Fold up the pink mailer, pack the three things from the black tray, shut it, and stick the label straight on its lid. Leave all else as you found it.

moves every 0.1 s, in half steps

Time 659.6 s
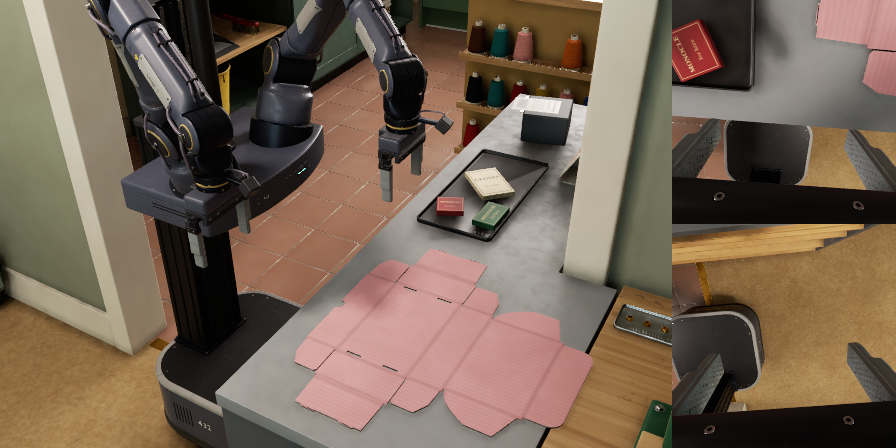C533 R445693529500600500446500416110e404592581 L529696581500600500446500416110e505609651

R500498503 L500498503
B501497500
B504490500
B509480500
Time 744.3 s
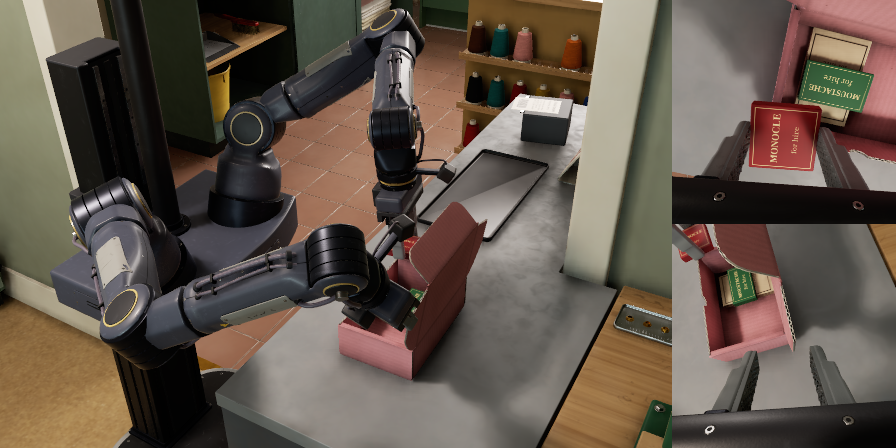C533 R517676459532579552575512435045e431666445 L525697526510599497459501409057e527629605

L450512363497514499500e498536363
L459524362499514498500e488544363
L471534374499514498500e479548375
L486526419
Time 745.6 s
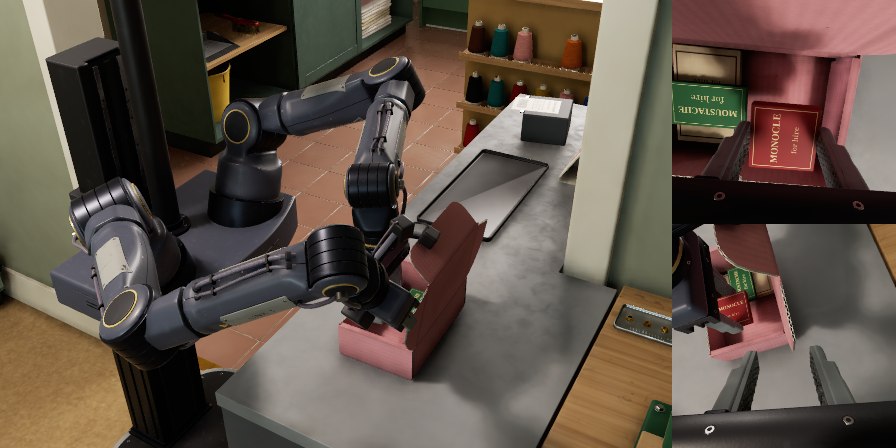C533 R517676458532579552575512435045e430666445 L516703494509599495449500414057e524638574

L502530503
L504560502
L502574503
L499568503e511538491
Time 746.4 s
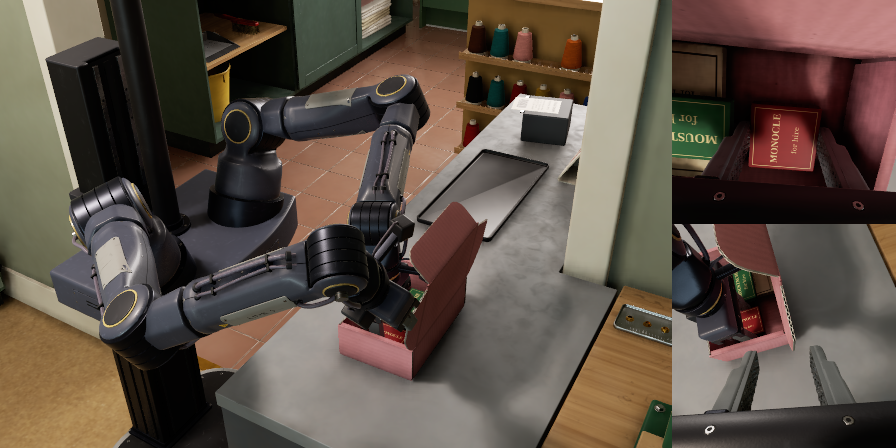C533 R517676459532579552575512435045e430666445 L517721494509599495449501414057e526647572

hold
hold
hold
hold
hold
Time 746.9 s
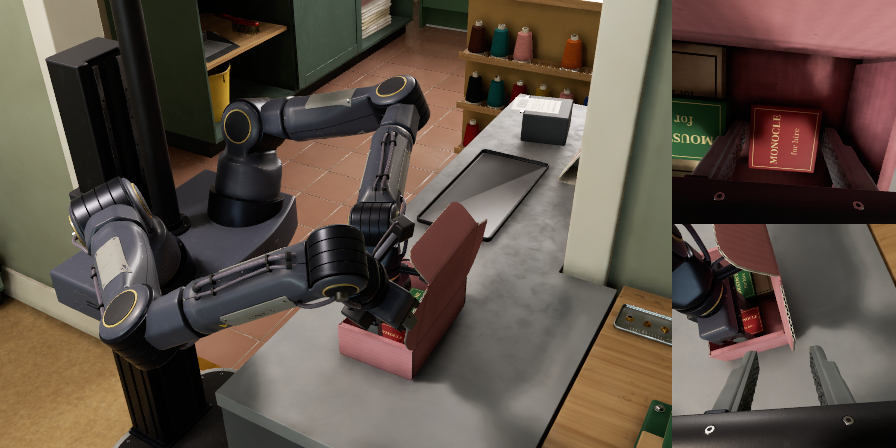C533 R517676459532579552575512435045e430666445 L517721494509599495449501414067e526647572

L497468502
L493436504
L492418505
L493418512497504499478e495466518
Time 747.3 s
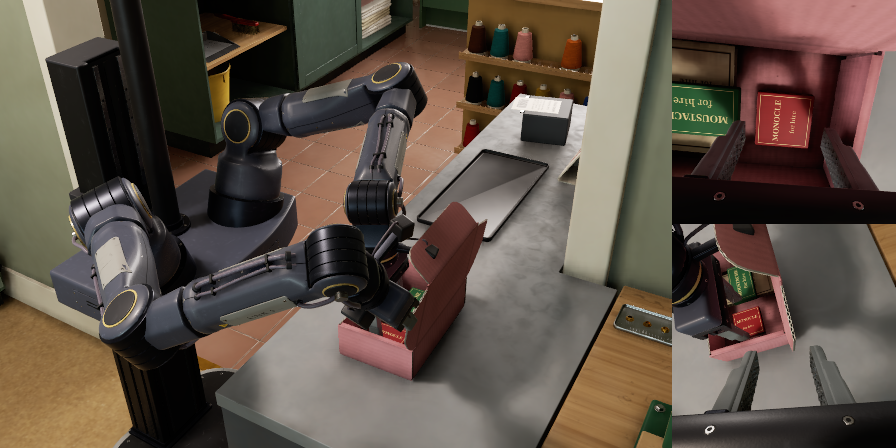C533 R517676459532579552575512435045e430666445 L516709495510599495449501414067e525641573

L496410531489526498500
L502408558479548497500
L520414580473560496500e526470640
L541422590472564497500e525492657
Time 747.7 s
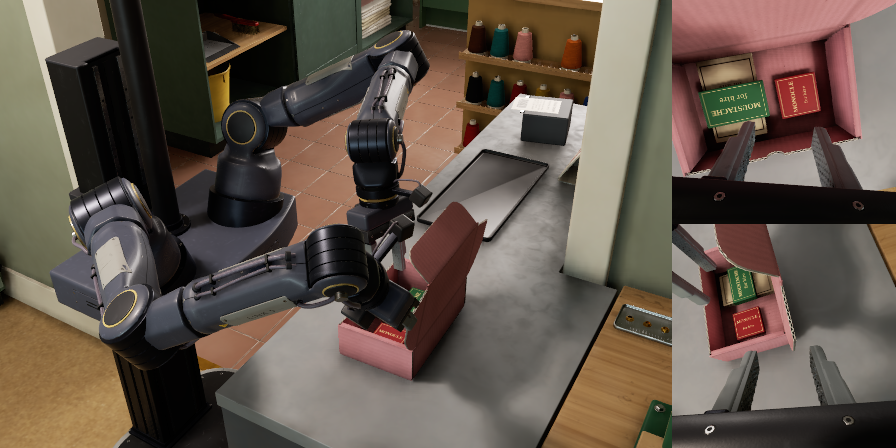C533 R517676459532579552575512435045e430666445 L518691506508597477424491436045e527633592

L560436590475564497500e520514653
L569444589473562496500e513532646
L579452585473562496500e510552629
L585456581473562496500e508568604
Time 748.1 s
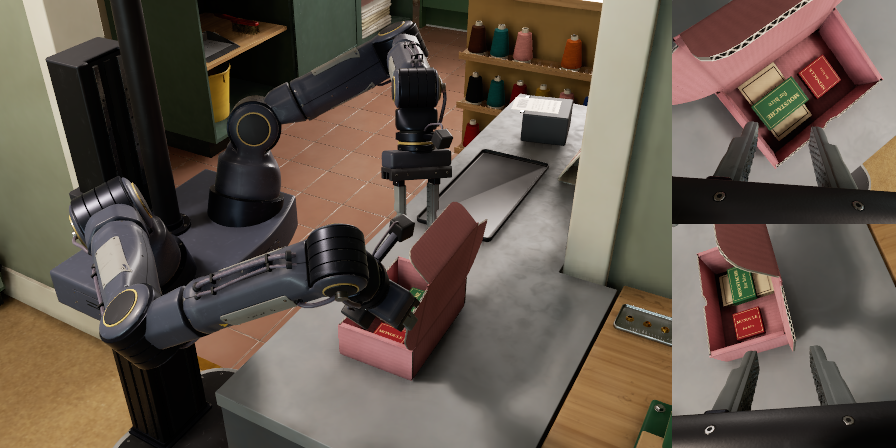C533 R517676459532579552575512435045e430666445 L533680524496591458404486478045e530638623

L593462571473562496500e510578572
L601470557473562496500e516578532
L610484527473564496500e524574482
L603500493476560496500e529562434
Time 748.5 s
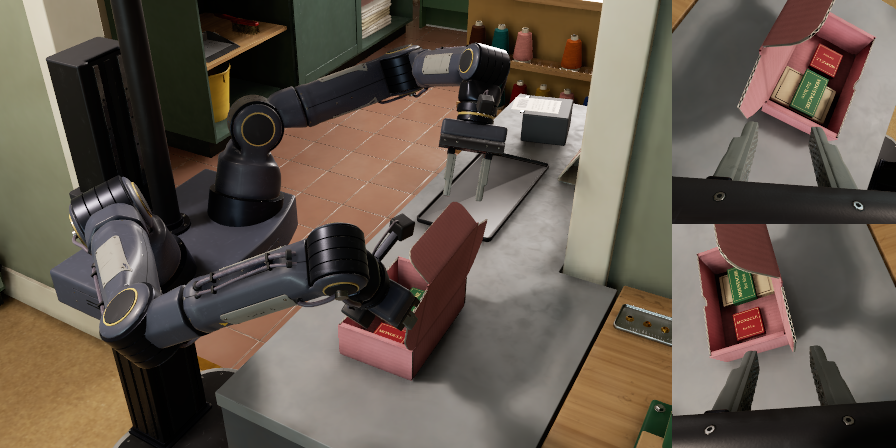C533 R517676459532579551575512435045e430666445 L554675533477582447403488523045e533653631

L563506483484538498500
L524504489
L499500498499502498500
hold
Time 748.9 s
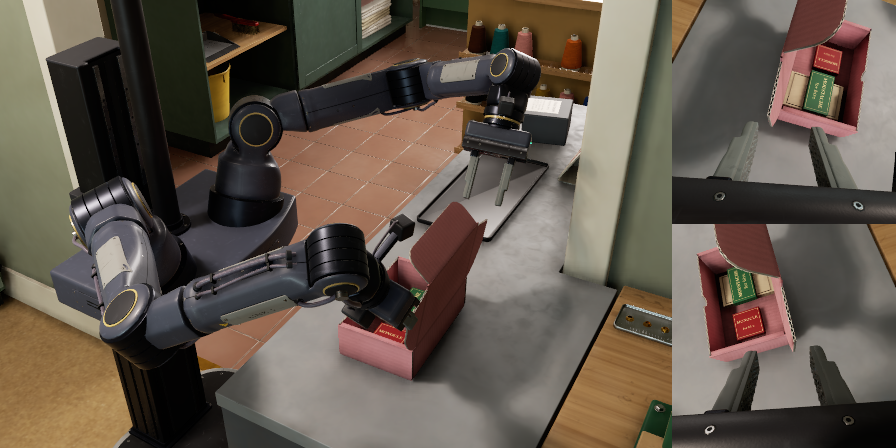C533 R517676459532579552575512435045e430666445 L559676531472579446407491535045e536658624

hold
hold
hold
L496498500
hold
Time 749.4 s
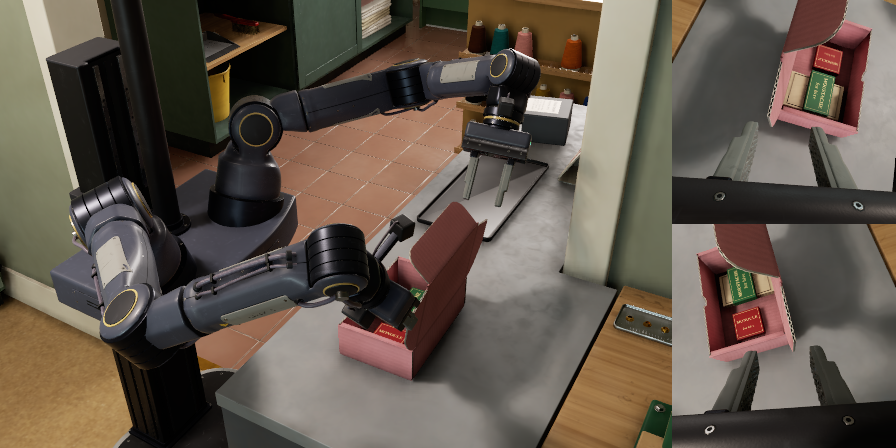C533 R517676459532579552575512435045e430666445 L559676531472580447407490535045e536658623

L497498499
hold
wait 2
R509520513502500503496 L493520485502500503495
R520540528503498505486 L490542470505500508485
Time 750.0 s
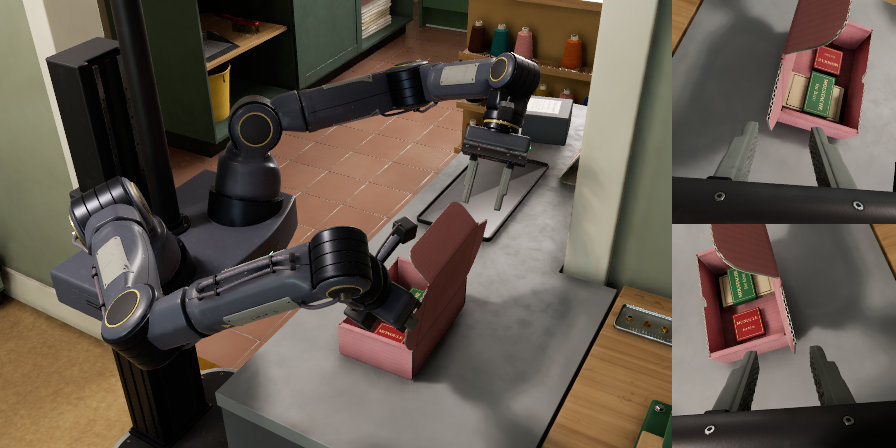C533 R518679460531579552575514435045e431666446 L558678529470580447407489535045e536658623

R523552535 L485554462
R518550536501500502460 L481548467502500503460
R508530523500502500460 L484530482500500500469
R502510511500500500471
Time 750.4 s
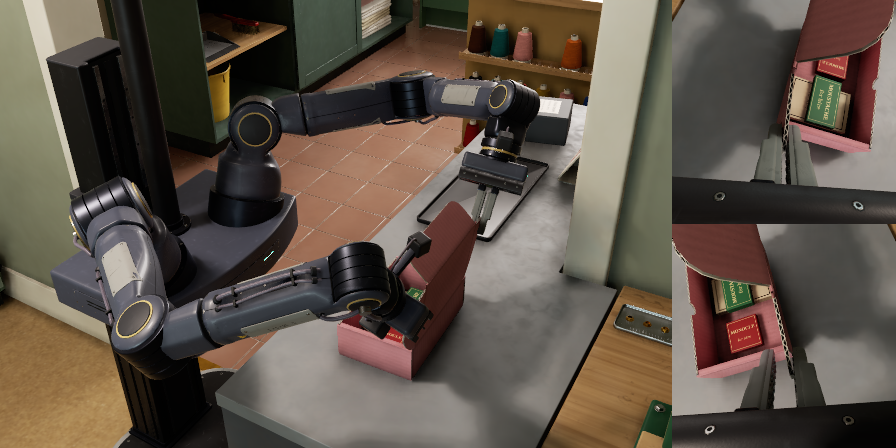C533 R522687466530579553575515435008e433671446 L556686523468580448407486535003e537662619

hold
hold
hold
R498500501500506500500 L497502499502494499500
R493498507497530502500e471510488 L489500502503470498500e494494532
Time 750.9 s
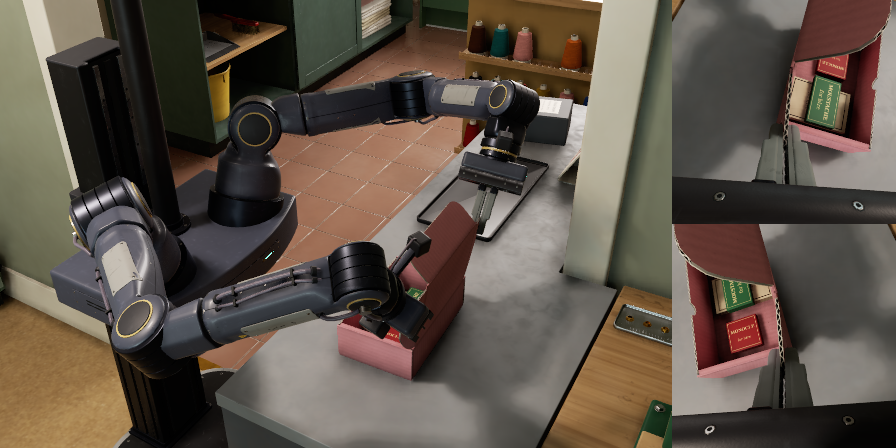C533 R522687466530579553574515435002e433671446 L556686523469580448407486534002e537662619

R487496513493558504500e444506479 L481498503507442496500e488476555
R484496522490580506500e433490477 L473498503509420492500e479446563
R486496526488590508500e447466484 L470498498512410492500e473416543
R491496530488592508500e472446494 L470498493513408491500
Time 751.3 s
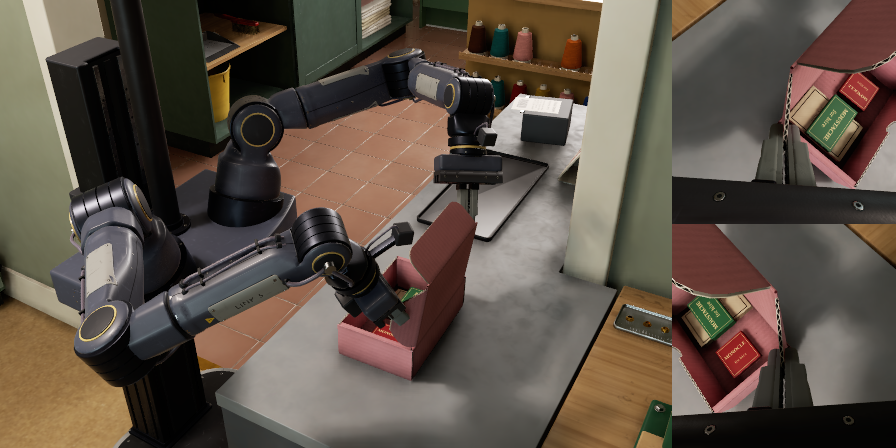C533 R520686470548583527532511406002e421669442 L551686523500583445402489484002e533652630

R495496529489590509500e503430505 L470500491515410493500e454352470
R501498531489588509500e534422519 L474500486513410494500e445346433
R504498528489588509500e561424532 L478502484513412494500e454384406
R507500526491584508500e579436542 L482502483513416494500e473436391
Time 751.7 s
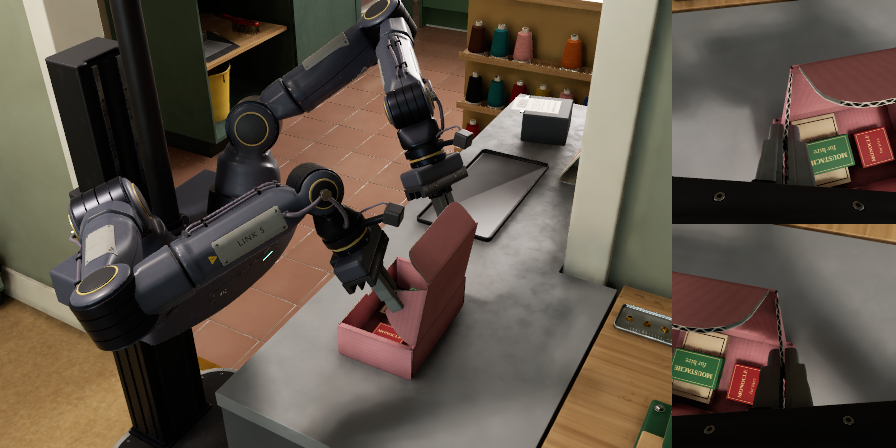C533 R519686475549586487469503405002e425654445 L546685521535586463431497427002e523624620

R510500522493576507528e584450549 L486502483511424495528e487470392
R508500516494552506500e562470537 L492502488507448496500
L495502496503476498500
R498500504501504502500
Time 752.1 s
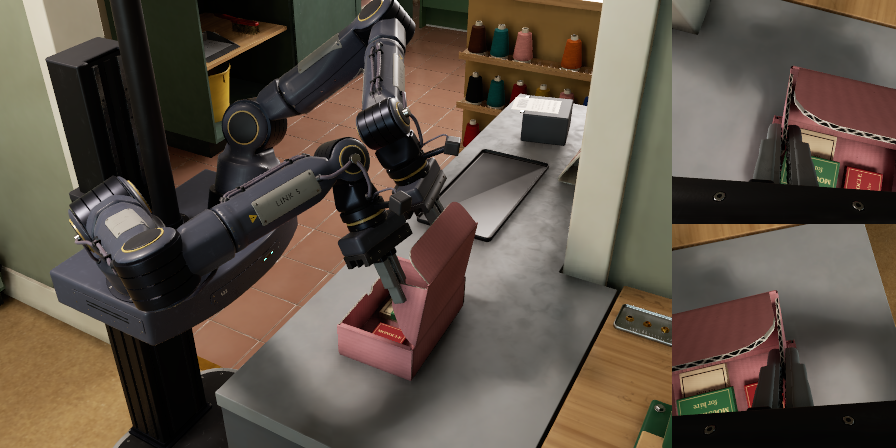C533 R521686478537587466436497423009e437647452 L544686518547587484463503407012e521620604

hold
hold
R498496504
R489478509 L489478505
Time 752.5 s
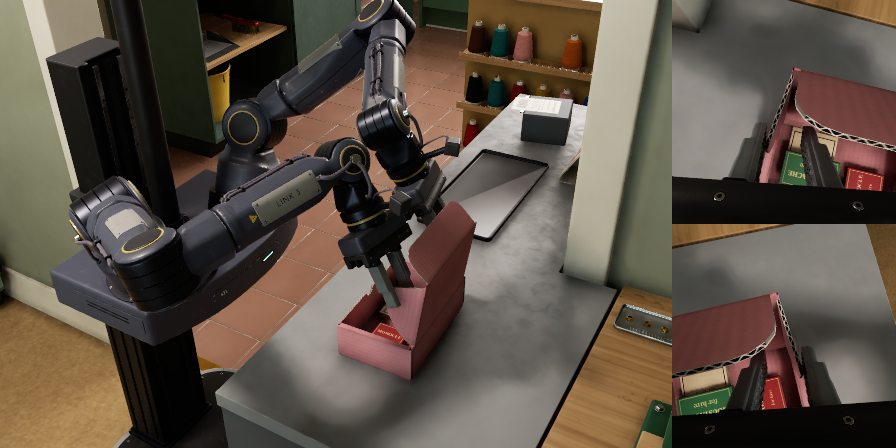C533 R521686478537587467436498423030e437647452 L544686518547587484463503407030e521620604

R480452517 L475454509
R471436526e494468509 L463434512
R470434524500500500482e494470509 L464434514501500502482
R468452487509496511500e475474497 L497450535506504513500
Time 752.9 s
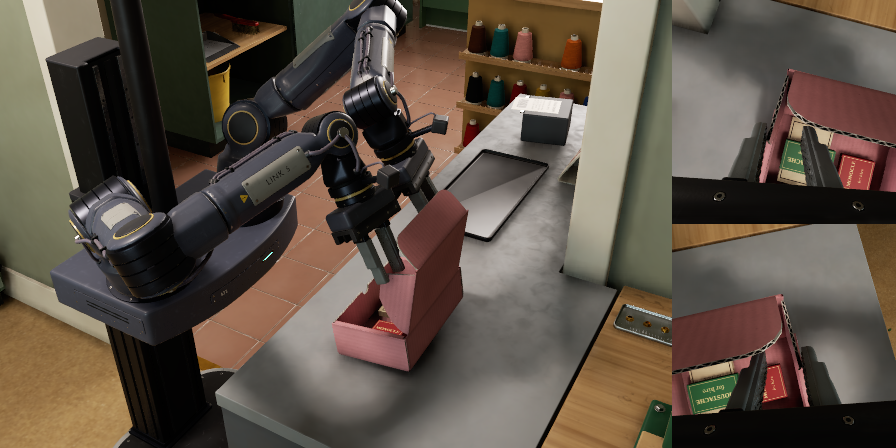C533 R516675482537587467436498423030e435641453 L539675520547587484463503407030e517615607

R464470440519492521470e452476488 L536470563510508527470e506508553
R468492409524490530500 L566492574514510536500e521528551
R478506403526488533500e473498491 L577506567515512538500e532542527
R504522417527488530500e510498505 L576522537515512538500e542554487
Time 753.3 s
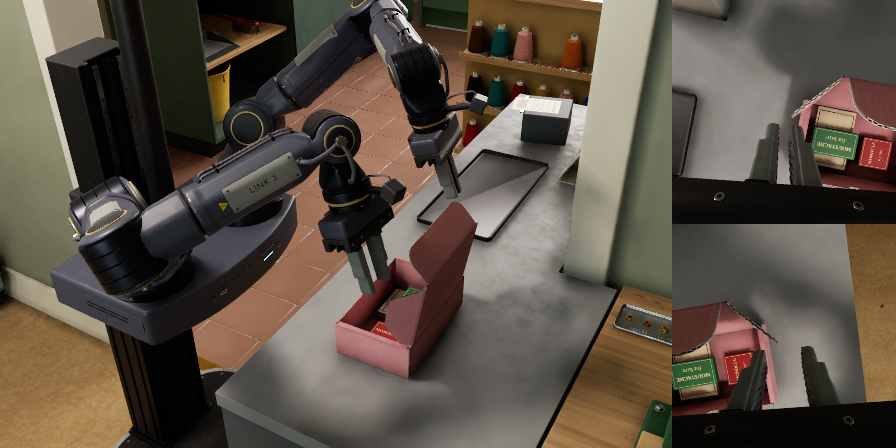C533 R510672467521596483442499419030e428639451 L549672532526596489456502410002e520618616

R528534432526488529500e546502520 L572536508516510535500e549566447
R537550465522490526500e568516525 L548550486513510532500
R527556490517492522500e557516523 L521558481512508526500
R510540505509494513500e536510515 L502542489508506516500
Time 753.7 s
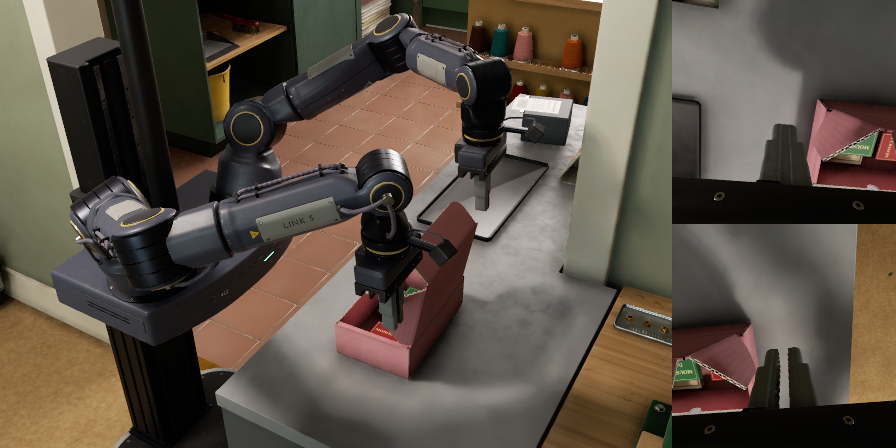C533 R516682458503600501448502415000e438641455 L560681532502600497450498413000e528631606

hold
R497500502 L496500500
R498498501
hold
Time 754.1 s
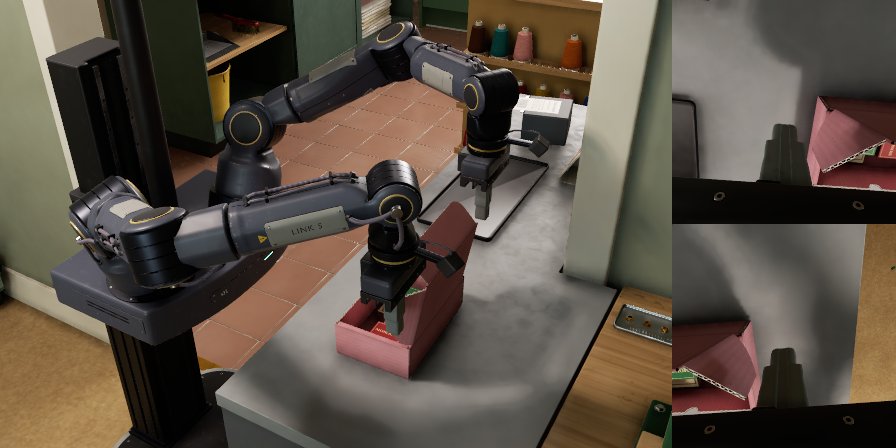C533 R517684458501600502449502414000e439641455 L560683531500600499449499414000e529633604

hold
hold
R510498530500502500500 L481498474
R520498554 L464498452500502500500
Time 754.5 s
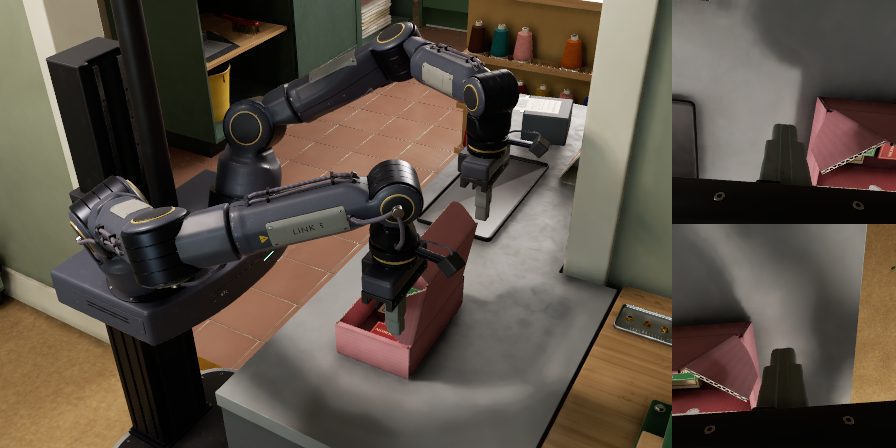C533 R517684460501600502448502414000e440641456 L559684530500600499449499414000e529633602

R521498558 L460498449
R512498545 L467498467
R507498536 L472498478
R504502533 L474502481
